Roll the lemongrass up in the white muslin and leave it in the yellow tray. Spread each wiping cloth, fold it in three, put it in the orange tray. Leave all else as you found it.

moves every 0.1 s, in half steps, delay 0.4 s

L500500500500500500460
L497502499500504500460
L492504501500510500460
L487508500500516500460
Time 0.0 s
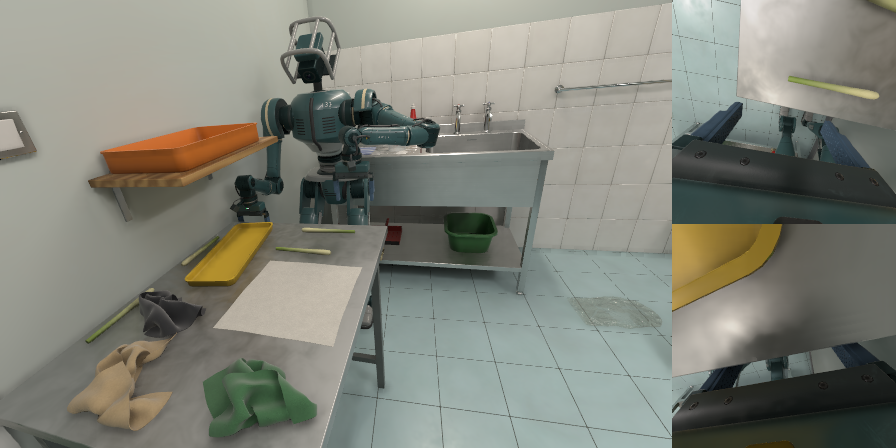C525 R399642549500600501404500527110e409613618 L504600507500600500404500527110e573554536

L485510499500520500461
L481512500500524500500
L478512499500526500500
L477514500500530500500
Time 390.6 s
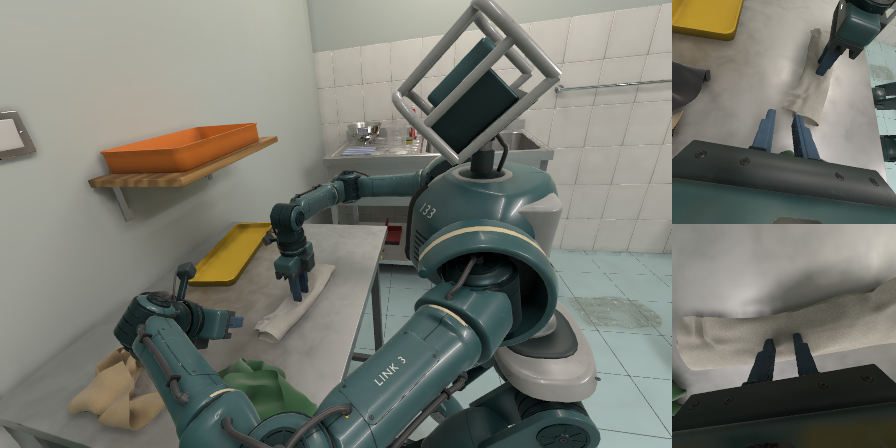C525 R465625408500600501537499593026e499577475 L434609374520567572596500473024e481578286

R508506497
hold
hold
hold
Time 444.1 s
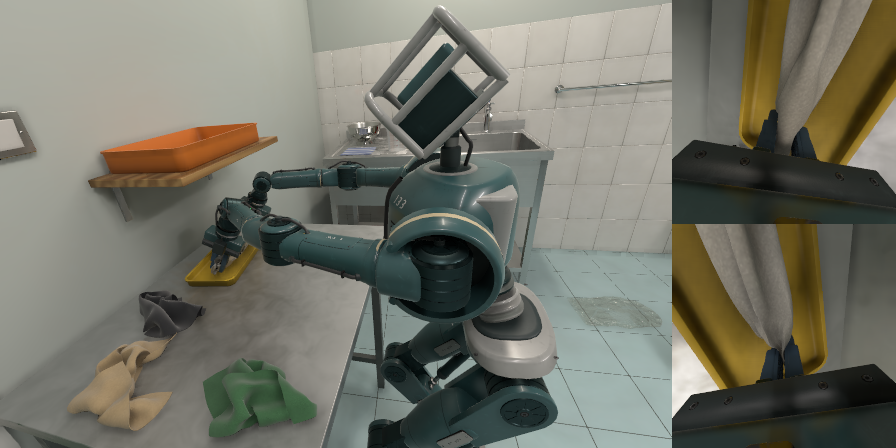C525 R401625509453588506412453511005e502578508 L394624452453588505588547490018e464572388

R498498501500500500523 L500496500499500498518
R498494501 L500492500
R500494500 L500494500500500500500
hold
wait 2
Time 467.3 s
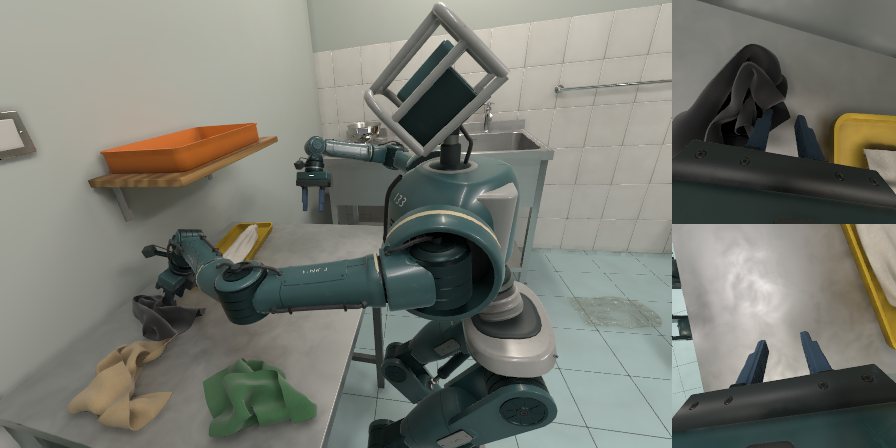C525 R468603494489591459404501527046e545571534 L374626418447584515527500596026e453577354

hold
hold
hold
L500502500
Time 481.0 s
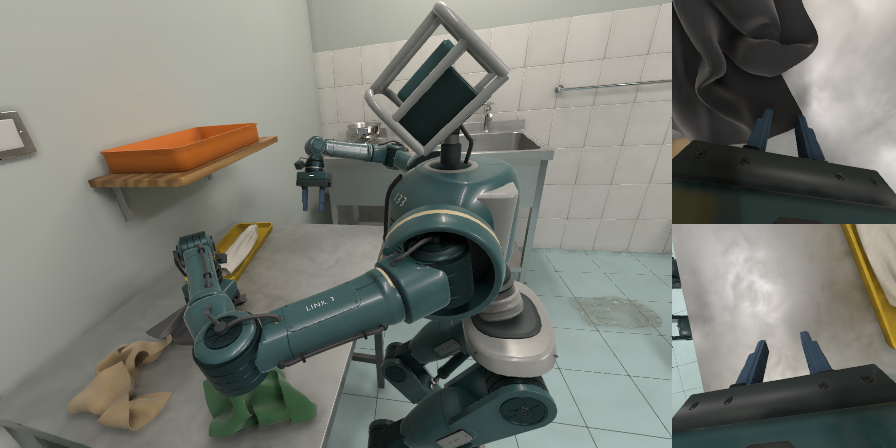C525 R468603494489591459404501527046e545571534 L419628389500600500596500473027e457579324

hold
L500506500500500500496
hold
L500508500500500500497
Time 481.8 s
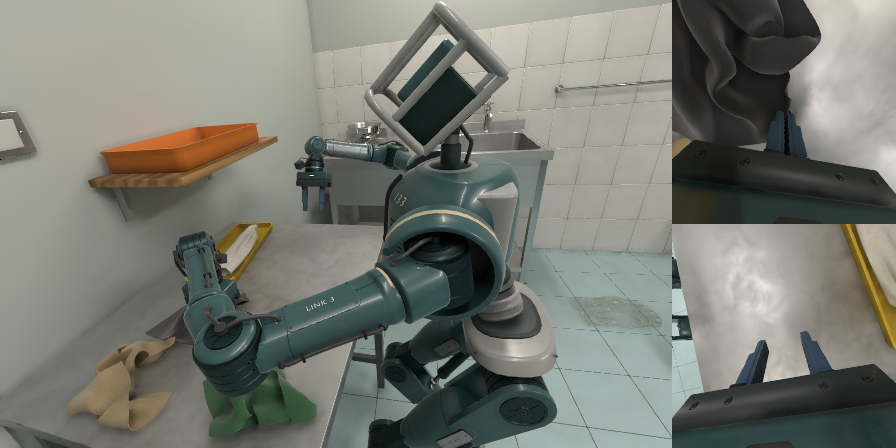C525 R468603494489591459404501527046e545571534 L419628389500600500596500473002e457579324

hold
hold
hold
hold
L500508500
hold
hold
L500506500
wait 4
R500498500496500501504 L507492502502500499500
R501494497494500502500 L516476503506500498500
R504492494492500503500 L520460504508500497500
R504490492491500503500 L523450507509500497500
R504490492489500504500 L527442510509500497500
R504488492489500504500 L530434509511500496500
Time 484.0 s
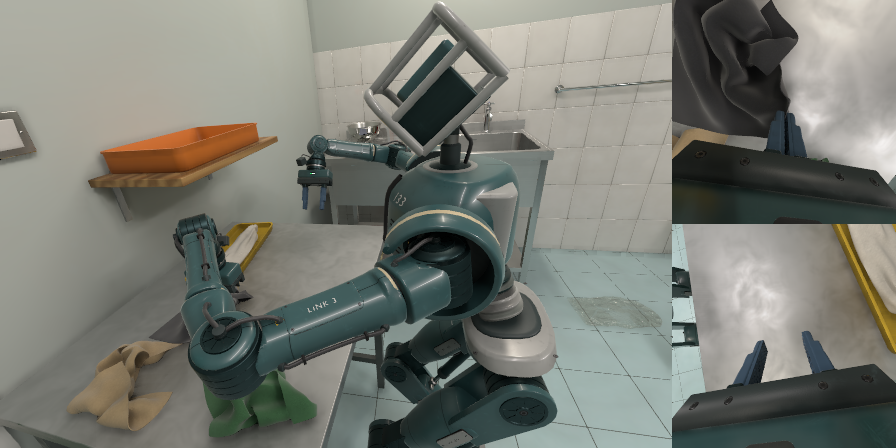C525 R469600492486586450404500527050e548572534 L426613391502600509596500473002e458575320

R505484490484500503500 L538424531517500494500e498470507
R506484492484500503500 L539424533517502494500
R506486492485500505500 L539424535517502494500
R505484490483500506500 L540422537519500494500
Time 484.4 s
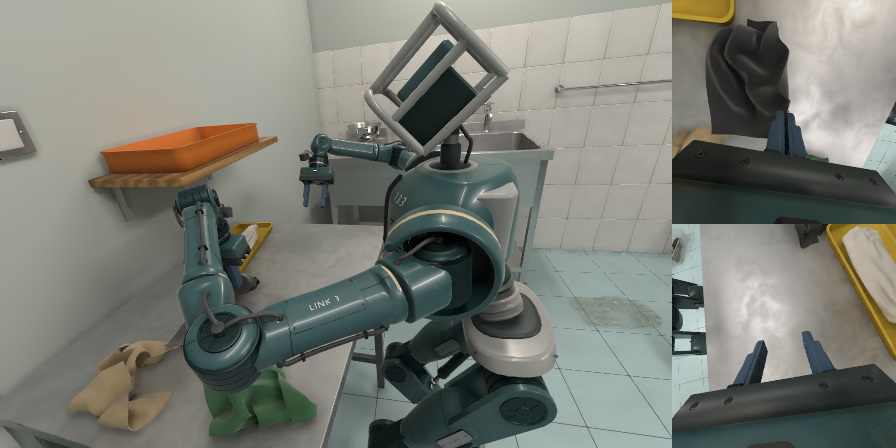C525 R470597490483579441404500527050e551572535 L434596395505598520596500473002e458570319

R505484490483500506500 L538424538519500494500
R506484492485500505500 L538424536517500494500
R506484492485500505500e515494501 L538424536518500496500
R505484490485500505500 L538426538518500496500
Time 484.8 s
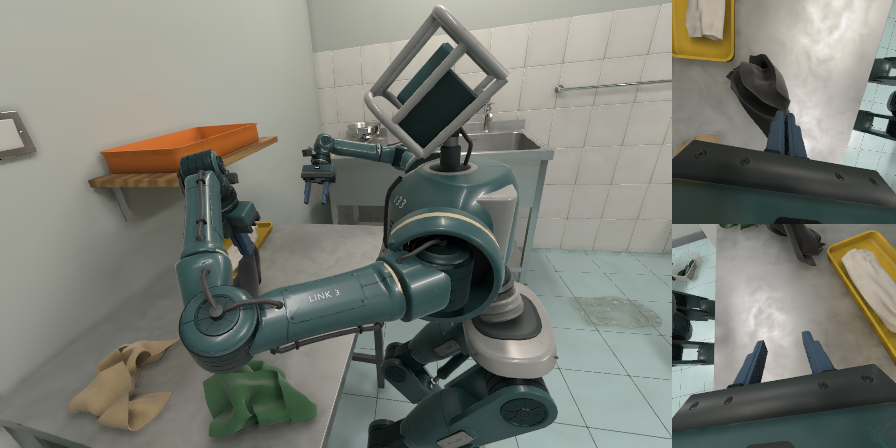C525 R471593488481571432404500527050e554574535 L443580402509594533596500473002e457565322

R505484490485500505500 L536428543519500494500
R506484492484500503500 L532430550519500494500
R506482492484500503500 L528432558521500495500
R506484492485500505500 L528438562521500495500
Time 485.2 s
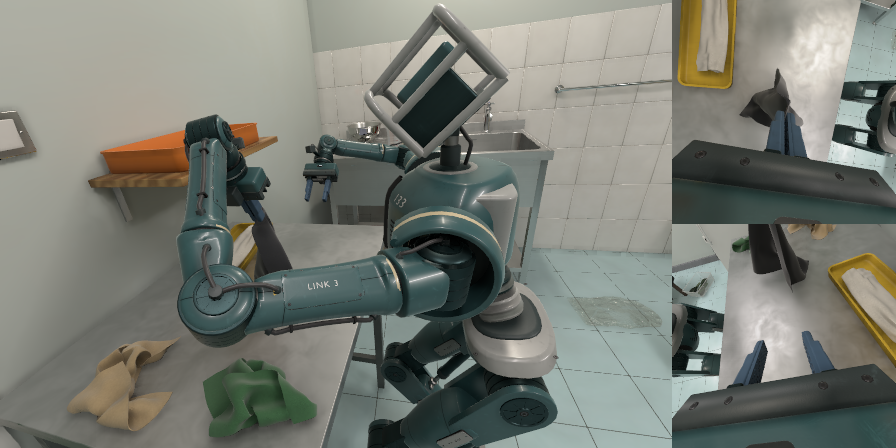C525 R472590486478562425404500527050e557573535 L450564410512589544596500473002e456559326

R506486492487498505500 L524444559519500494500e500476536
R504488492487500505500 L523448554517500494500
R504488492489500504500 L517456545516500497500
R504490494491500503500 L515462539514500497500
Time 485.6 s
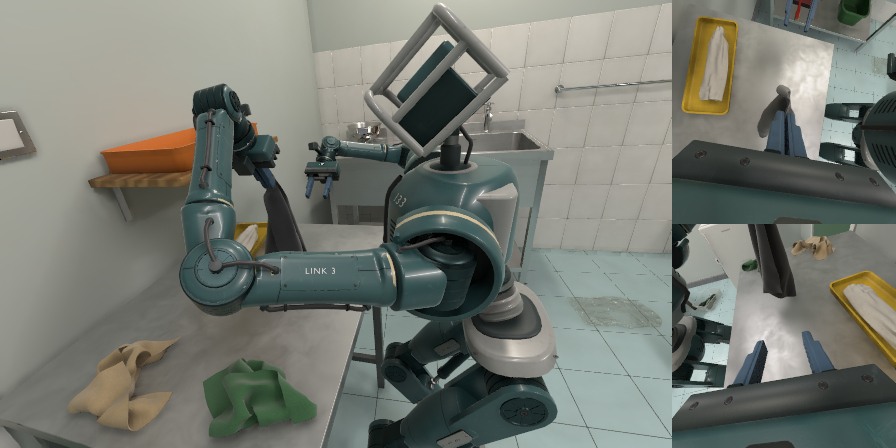C525 R474586484477552418404500527050e560573535 L457549422516581557596500473002e455554335

R503492497492500503500 L513470532509500497500
R503494497494500502500 L508476525508500497500
R501496497 L505486515
hold
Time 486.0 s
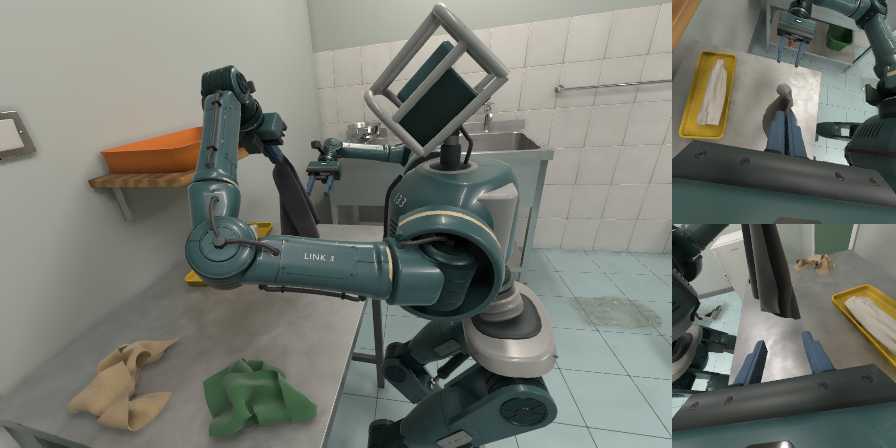C525 R475584482475545414404499527050e562573535 L461539433518573565596500473002e455550341

hold
hold
hold
hold
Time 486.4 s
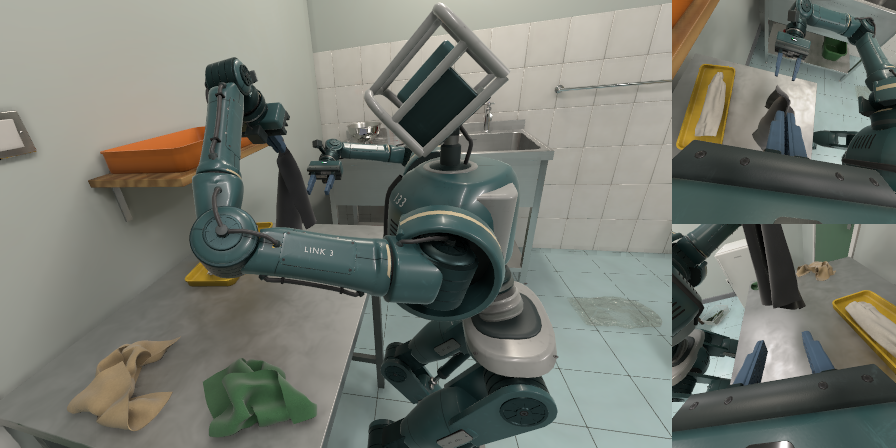C525 R475583482475542413404499527050e563573535 L462536436519571568596500473002e456549344

L499502498
hold
hold
hold
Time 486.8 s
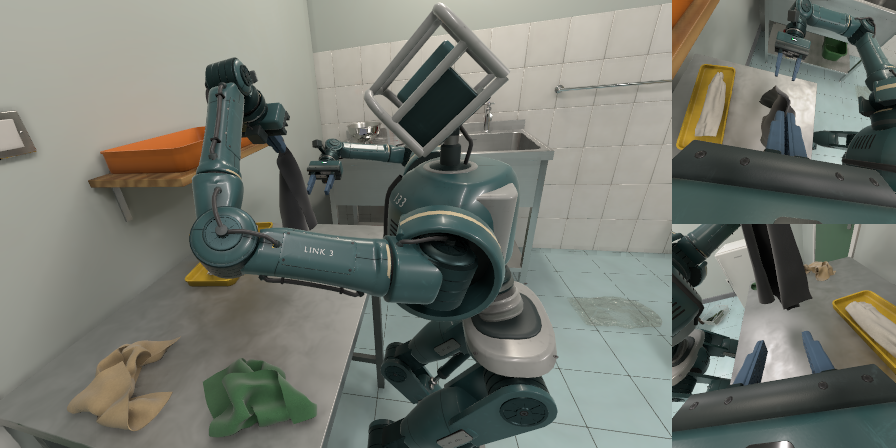C525 R475583482475542413404499527050e563573535 L462536436519571568596500473002e456549344

hold
hold
hold
hold
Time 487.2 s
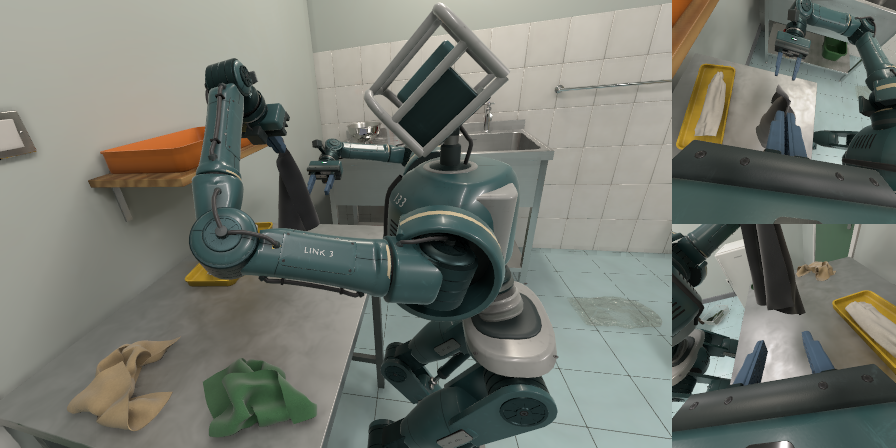C525 R475583482475542413404499527050e563573535 L462536436519571568596500473002e456549344

hold
hold
hold
hold
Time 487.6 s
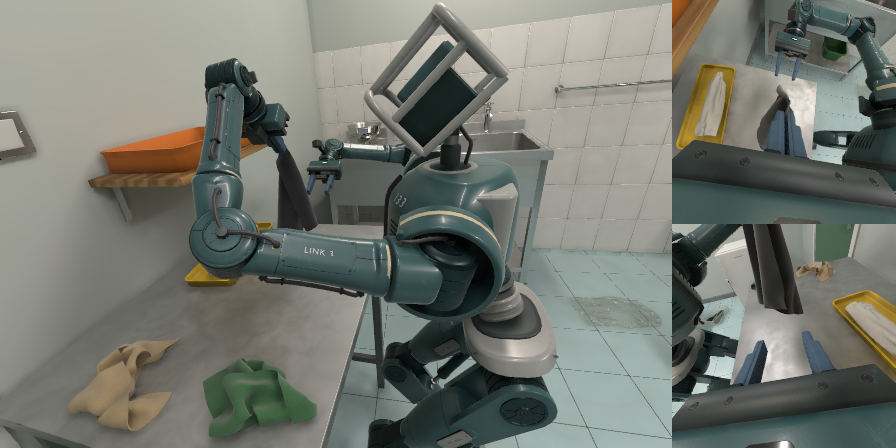C525 R475583482475542413404499527050e563573535 L462536436519571568596500473002e456549344

hold
hold
hold
hold
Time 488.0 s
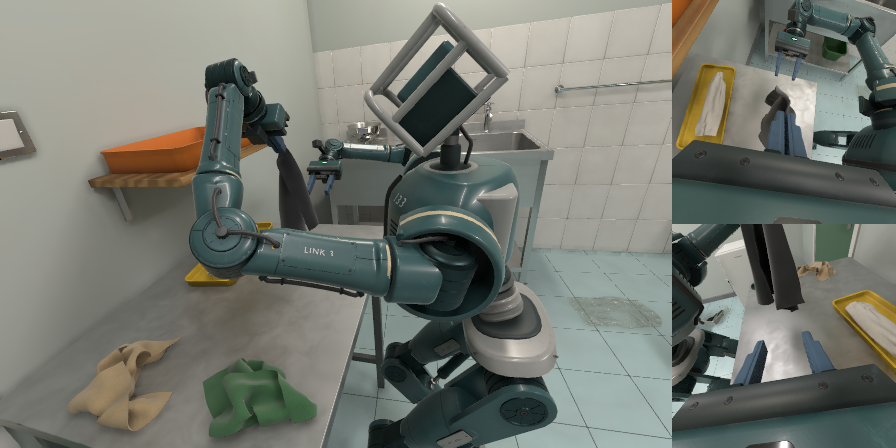C525 R475583482475542413404499527050e563573535 L462536436519571568596500473002e456549344

hold
hold
hold
hold
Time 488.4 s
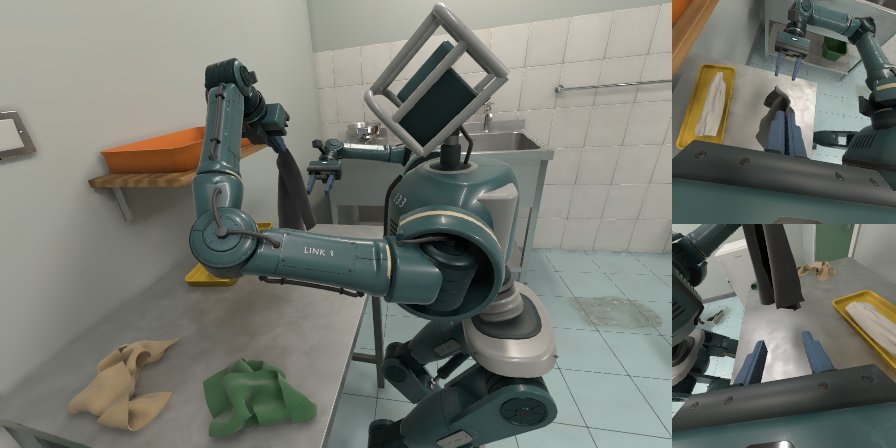C525 R475583482475542413404499527050e563573535 L462536436519571568596500473002e456549344

hold
hold
hold
hold
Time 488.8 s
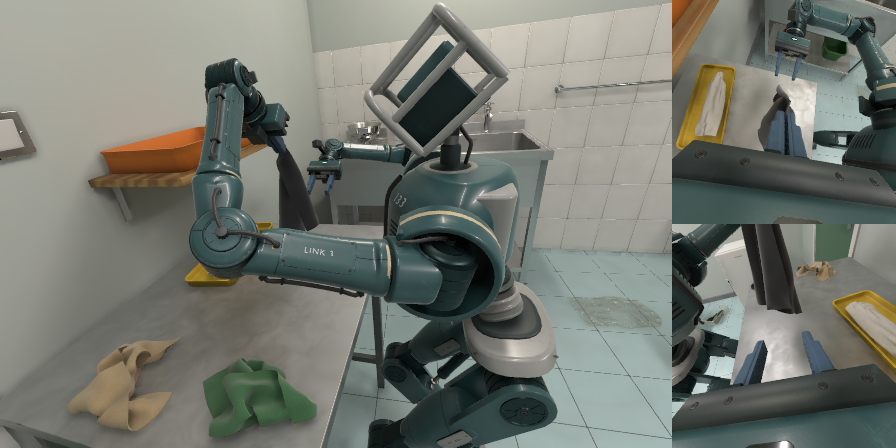C525 R475583482475542413404499527050e563573535 L462536436519571568596500473002e456549344

hold
hold
hold
hold
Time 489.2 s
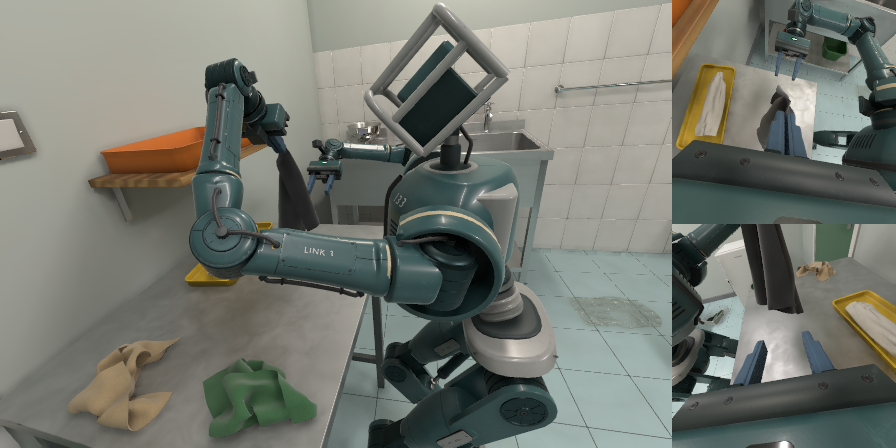C525 R475583482475542413404499527050e563573535 L462536436519571568596500473002e456549344

hold
hold
hold
hold
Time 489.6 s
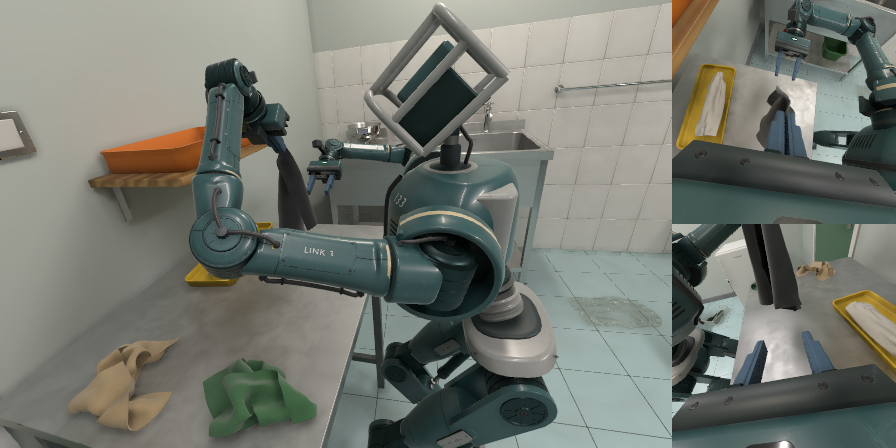C525 R475583482475542413404499527050e563573535 L462536436519571568596500473002e456549344

hold
R501500497497498499500 L500500500500506500500
R500500494496494499500 L500500500500512500500
R501500489494492502500 L501500502502516499500
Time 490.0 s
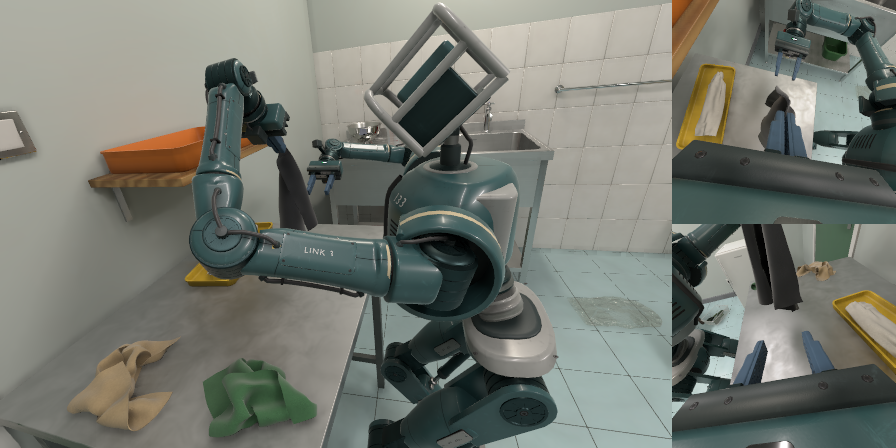C525 R475583482475542413404499527050e563573535 L462536436519571568596500473002e456549344

R500498487494492502500 L503500501502518499500
R502498487494490500500 L503500501500520500500
R501498485492490501500 L500500500500522500500
R499500485492490501500 L501500502500524500500
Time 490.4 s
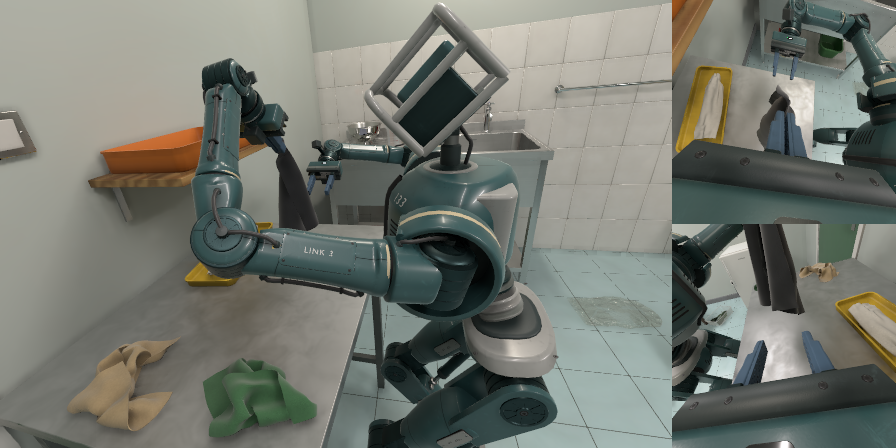C525 R475583481478540411403500524050e561574535 L462536436524571567594500466002e455550346

R501498485492488501500 L500500500500524500500
R501498485492488501500 L500500500500524500500
R501498485492488501500 L500500500500524500500
R501498485492488501500 L500500500500524500500
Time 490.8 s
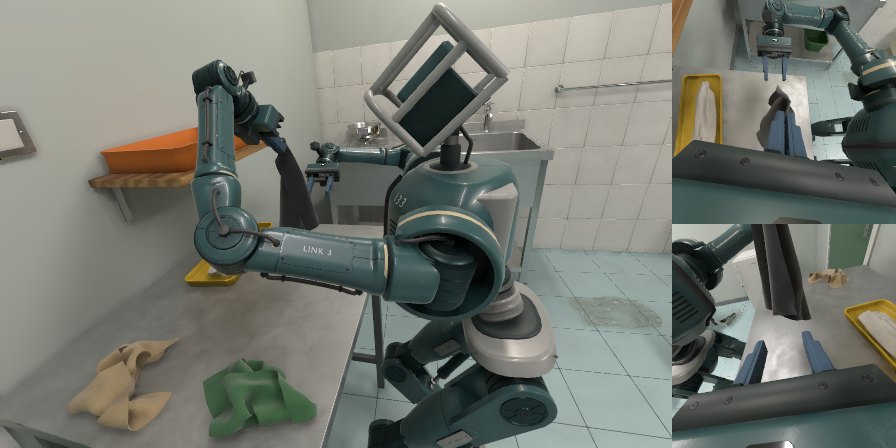C525 R475582478485535407401501517050e558576535 L462536436534570562588500452002e455551350

R501498485492488501500 L500500500500524500500
R501498485492490501500 L500500500501524502500
R501498485492490501500 L500500500501524502500
R502500487494490502500 L500500500500520500500
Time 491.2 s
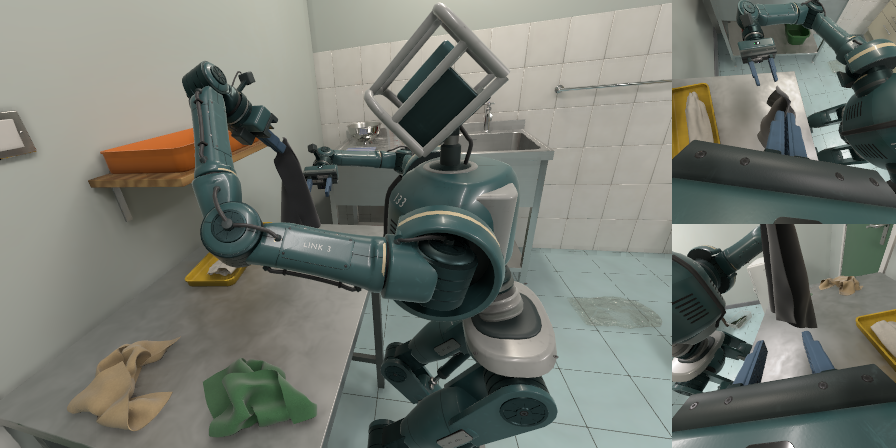C525 R476582474493529405400501508050e554577535 L462536436545570555577500437002e455551355

R501500489494490502500 L500500500500518500500e506488517
R499498492494492500500 L499500498500514500500
R500500494 L501500497500512500500e504486507
R501500496 L500500500
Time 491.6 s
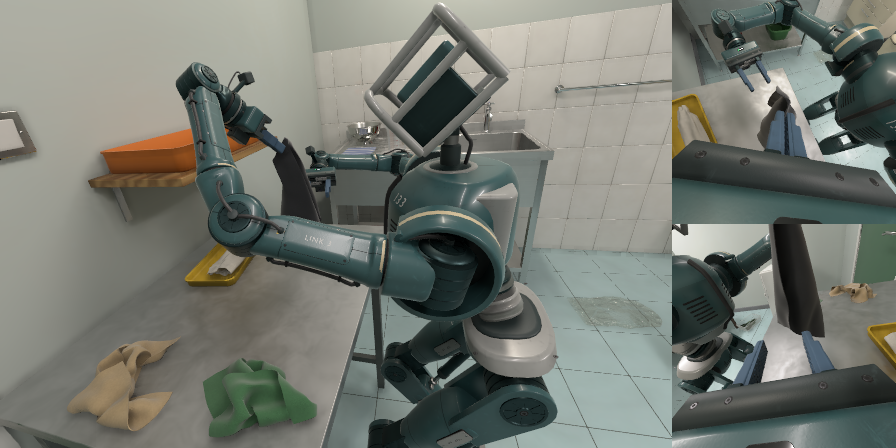C525 R476582471500523403400500500050e550579534 L462536436553570547566500425002e457549361

hold
hold
R500500500500498500500
hold
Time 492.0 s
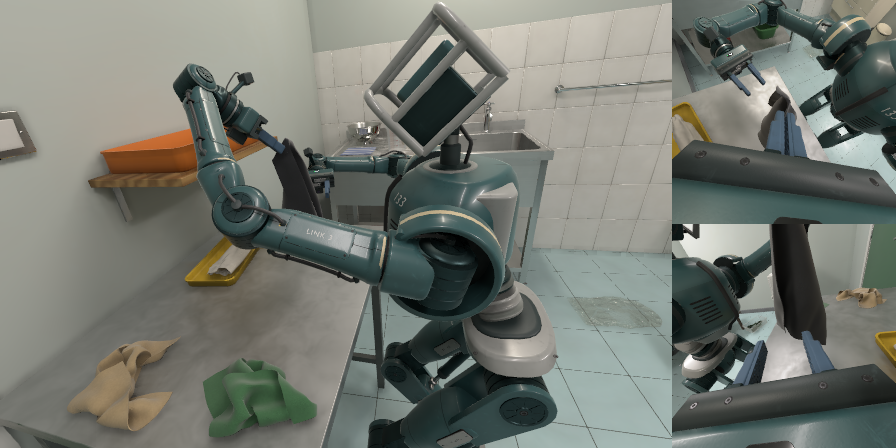C525 R476582470504521402400501496050e548580534 L462536436557570542559500419002e458547362

hold
hold
hold
hold
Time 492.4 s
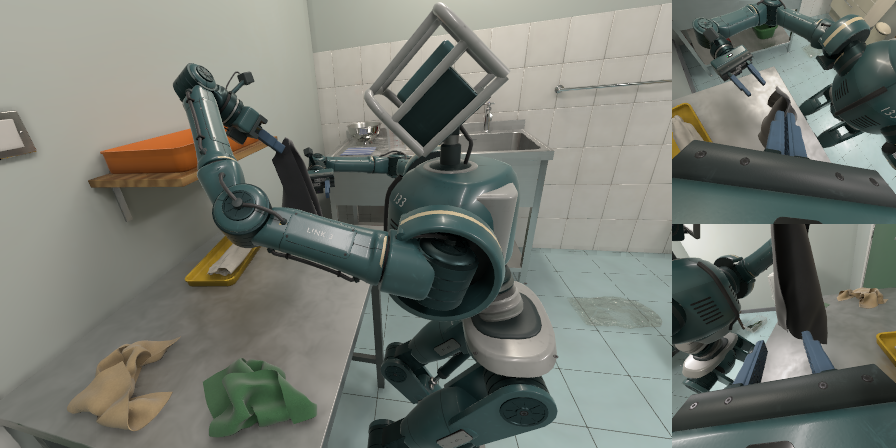C525 R476581470505521402400500495050e548580534 L462536436557570542559500419002e458547362

hold
hold
hold
hold
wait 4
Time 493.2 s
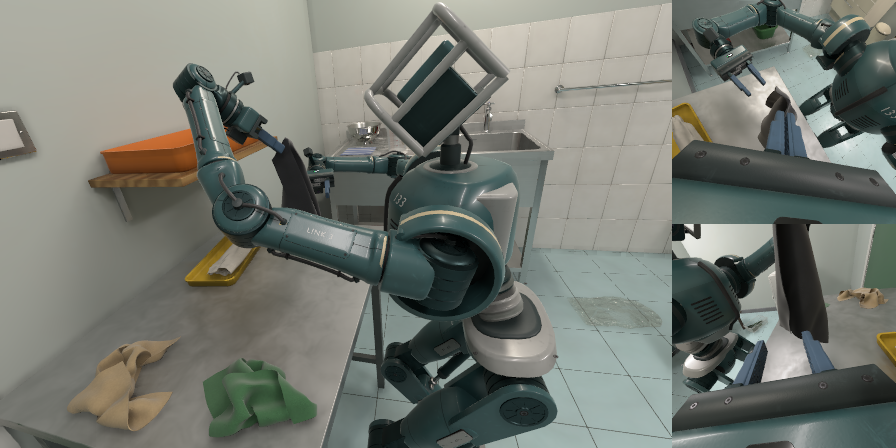C525 R476581470505521402400500495050e547580534 L462536436557570542559500419002e458547362

hold
hold
hold
hold
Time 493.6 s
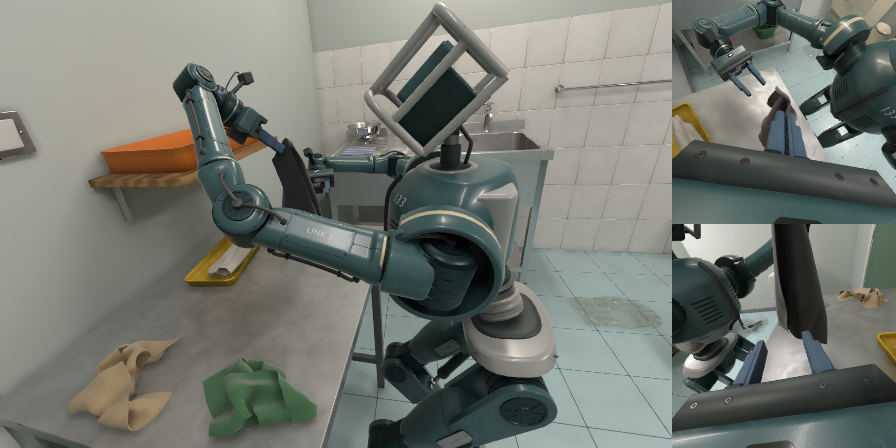C525 R476581470505521402400500495050e547580534 L462536436557570542559500419002e458547362

hold
hold
hold
R499504490
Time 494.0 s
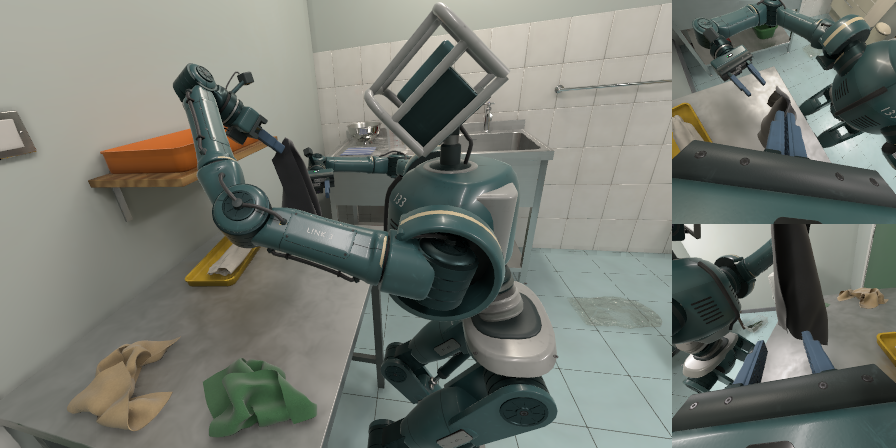C525 R476581470505521402400500495050e547580534 L462536436557570542559500419002e458547362

R499506479
R500508468500502500500
R500508462
R499508460e496500499
R499508460
R501508460
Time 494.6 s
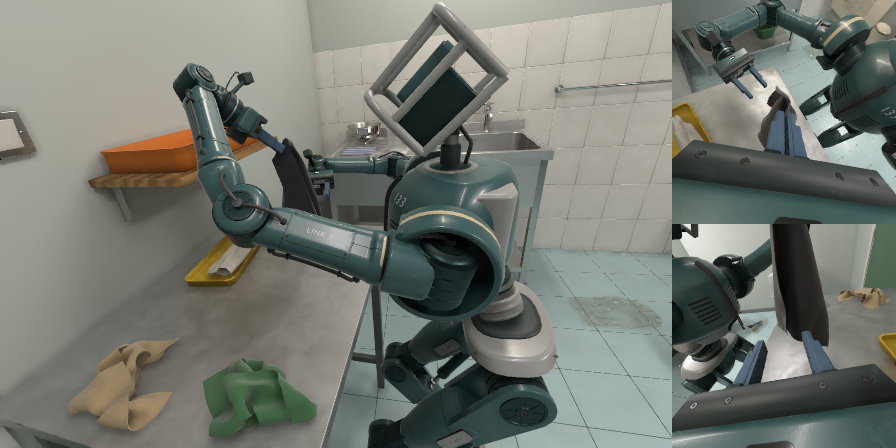C525 R476582466504521402400500496050e547581533 L462536436557570542559500419002e458547362

R501510460e490518495
R500508468e490518495
R500504477
R500502487
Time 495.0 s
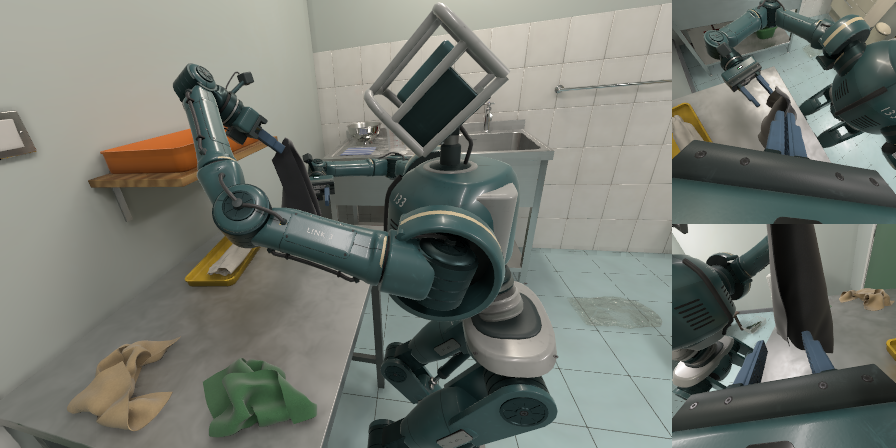C525 R476584457504521402400500496050e545582533 L462536436557570542559500419002e458547362

hold
hold
hold
R500500500500500500492
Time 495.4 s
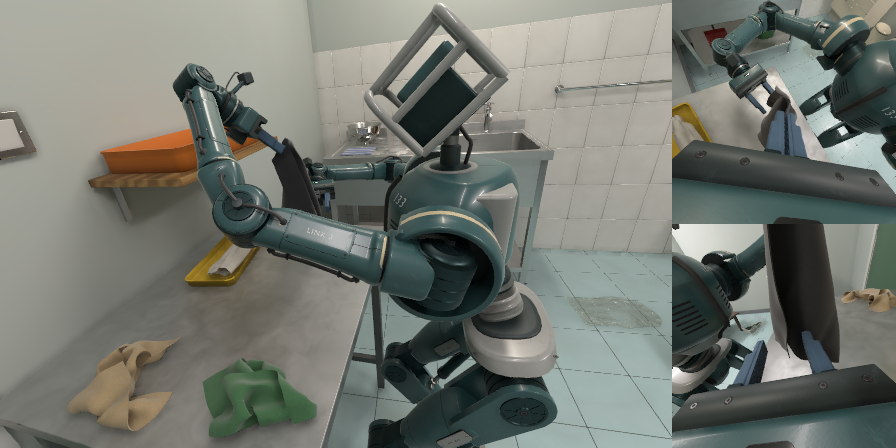C525 R476585451504521402400500496050e544584532 L462536436557570542559500419002e458547362

hold
R500500500500500500492
R500500500500500500492
R500500500500500500492
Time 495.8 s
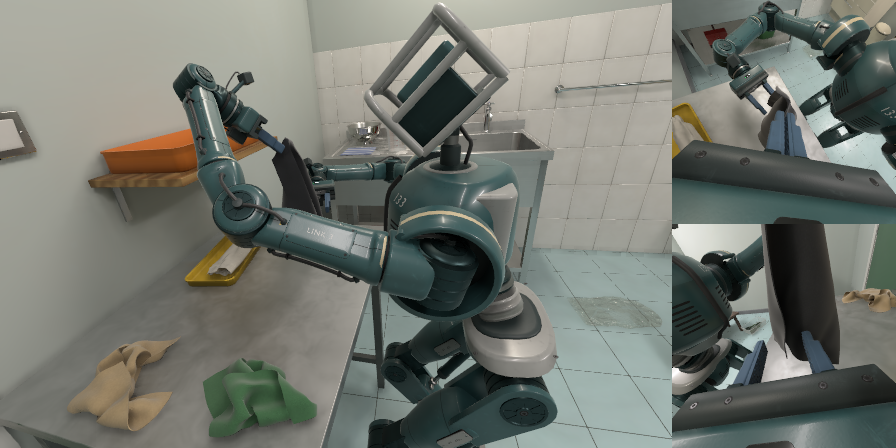C525 R476585451504521402400500496046e544584532 L462536436557570542559500419002e458547362

R500500500500500500492
R500500500500500500492
R500500500500500500492
R500500500500500500492
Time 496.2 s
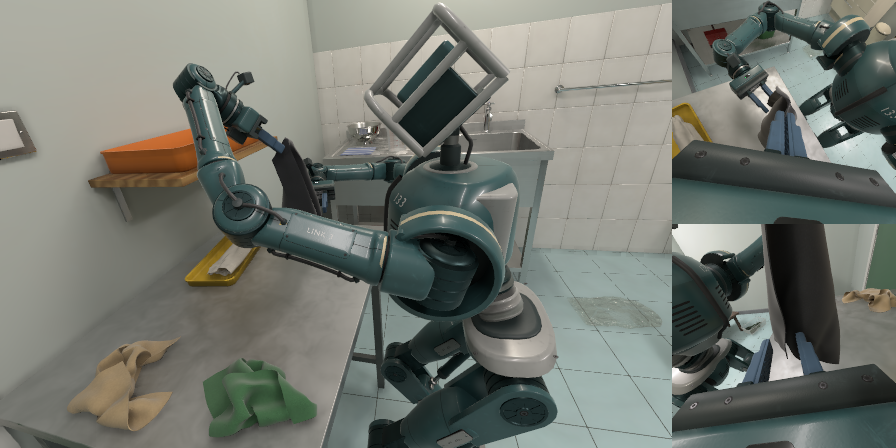C525 R476585451504521402400500496030e544584532 L462536436557570542559500419002e458547362

R502500499500500500492
R502500499500500500494
R500500500500500500496
hold
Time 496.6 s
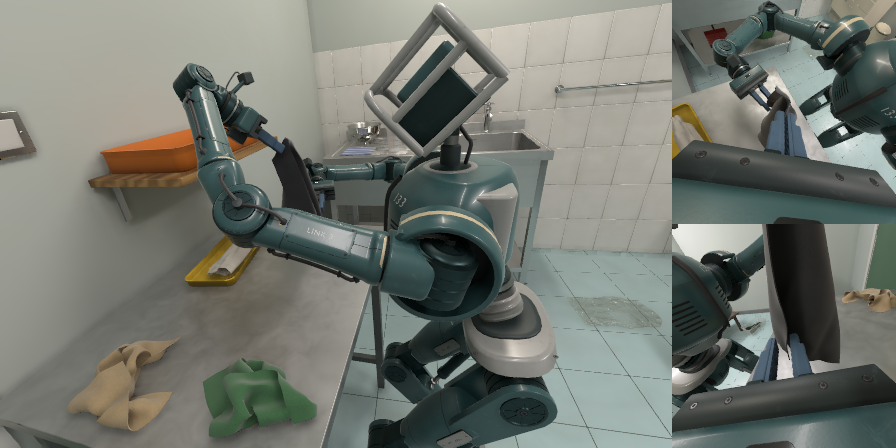C525 R476585451504521402400500496014e544584532 L462536436557570542559500419002e458547362

R500500500500500500497
hold
hold
hold
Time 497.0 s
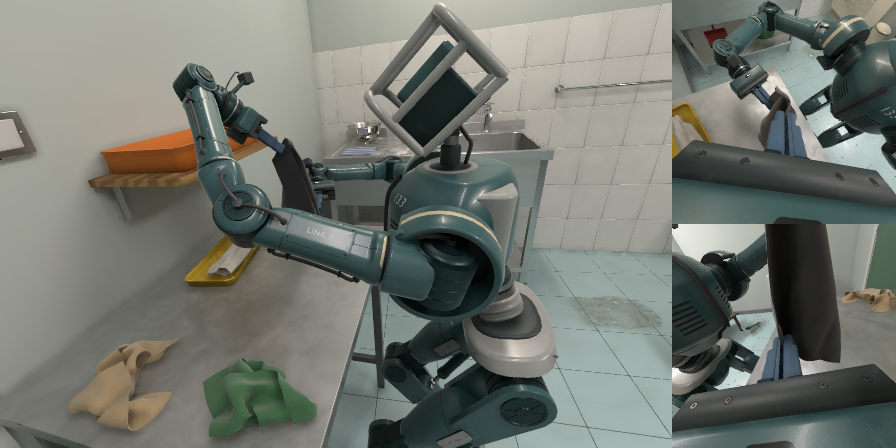C525 R476585451504521402400500496002e544584532 L462536436557570542559500419002e458547362

hold
hold
hold
R498496505504500501500 L499500498498498501500
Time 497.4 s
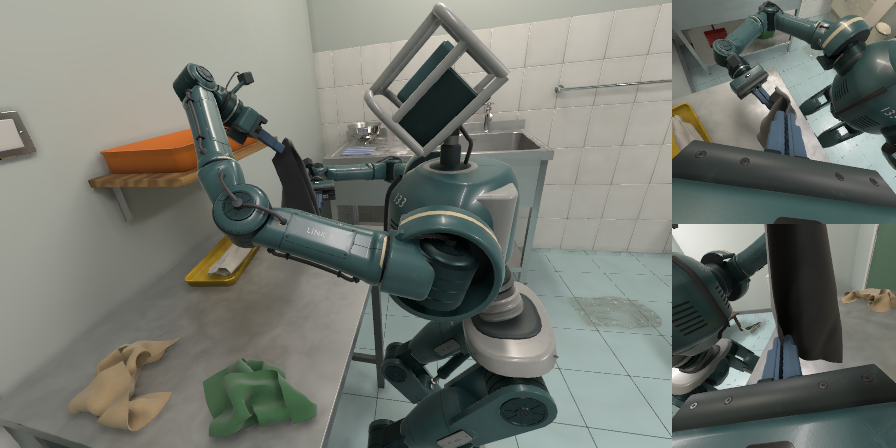C525 R476585451504521402400500496002e544584532 L462536436557570542559500419002e458547362

R497492510509502501500 L496502495498496501500
R498488511513504500500 L495502491498494501500
R498486511515504499500 L495502491499492503500
R498484513516504499500 L497502491497492503500
